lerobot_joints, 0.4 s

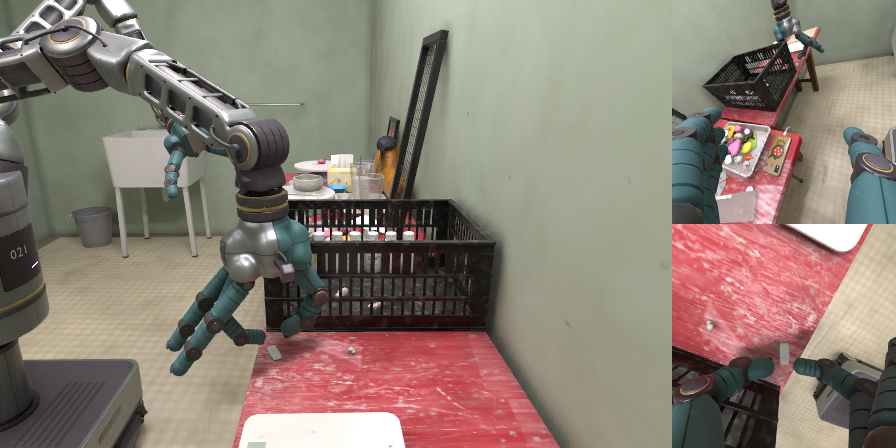R joints -11 78 -69 56 54 67 119, 870 -392 755, 3 2 -100, -92 -40 -3, 29, tips 0 -30 208, 37 164 207, 0 27 210, -37 164 206. L joints 31 24 -3 127 75 49 -93, 617 217 944, 52 -72 -47, -85 -36 -38, 202, tips 0 120 232, 37 -117 234, 0 -117 234, -37 -117 234. Torso joints 9. Camera 971 -1104 1192, 2 95 -30, 100 -2 0
{"right_j1.pos": -11.1, "right_j2.pos": 77.7, "right_j3.pos": -69.1, "right_j4.pos": 56.2, "right_j5.pos": 53.6, "right_j6.pos": 66.8, "right_j7.pos": 119.4, "right_grip.pos": 14, "right_thumb_x.pos": 0.0, "right_thumb_y.pos": -30.0, "right_thumb_z.pos": 207.7, "right_index_x.pos": 36.8, "right_index_y.pos": 164.4, "right_index_z.pos": 206.5, "right_middle_x.pos": 0.0, "right_middle_y.pos": 26.9, "right_middle_z.pos": 210.2, "right_ring_x.pos": -36.8, "right_ring_y.pos": 164.0, "right_ring_z.pos": 206.5, "left_j1.pos": 31.2, "left_j2.pos": 23.9, "left_j3.pos": -2.5, "left_j4.pos": 127.4, "left_j5.pos": 75.1, "left_j6.pos": 48.6, "left_j7.pos": -92.6, "left_grip.pos": 100, "left_thumb_x.pos": 0.0, "left_thumb_y.pos": 119.6, "left_thumb_z.pos": 231.8, "left_index_x.pos": 36.8, "left_index_y.pos": -116.9, "left_index_z.pos": 234.5, "left_middle_x.pos": 0.0, "left_middle_y.pos": -116.9, "left_middle_z.pos": 234.5, "left_ring_x.pos": -36.8, "left_ring_y.pos": -116.9, "left_ring_z.pos": 234.5, "t1.pos": 8.8}

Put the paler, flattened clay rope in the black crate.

{"right_j1.pos": -7.0, "right_j2.pos": 79.5, "right_j3.pos": -67.1, "right_j4.pos": 50.6, "right_j5.pos": 53.7, "right_j6.pos": 70.0, "right_j7.pos": 120.8, "right_grip.pos": 14, "right_thumb_x.pos": 0.0, "right_thumb_y.pos": -30.1, "right_thumb_z.pos": 207.4, "right_index_x.pos": 36.9, "right_index_y.pos": 164.5, "right_index_z.pos": 206.9, "right_middle_x.pos": 0.0, "right_middle_y.pos": 26.8, "right_middle_z.pos": 209.9, "right_ring_x.pos": -36.9, "right_ring_y.pos": 163.9, "right_ring_z.pos": 206.6, "left_j1.pos": 31.2, "left_j2.pos": 23.9, "left_j3.pos": -2.5, "left_j4.pos": 127.4, "left_j5.pos": 75.1, "left_j6.pos": 48.6, "left_j7.pos": -92.6, "left_grip.pos": 100, "left_thumb_x.pos": 0.0, "left_thumb_y.pos": 119.6, "left_thumb_z.pos": 231.8, "left_index_x.pos": 36.8, "left_index_y.pos": -116.9, "left_index_z.pos": 234.5, "left_middle_x.pos": 0.0, "left_middle_y.pos": -116.9, "left_middle_z.pos": 234.5, "left_ring_x.pos": -36.8, "left_ring_y.pos": -116.9, "left_ring_z.pos": 234.5, "t1.pos": 8.7}
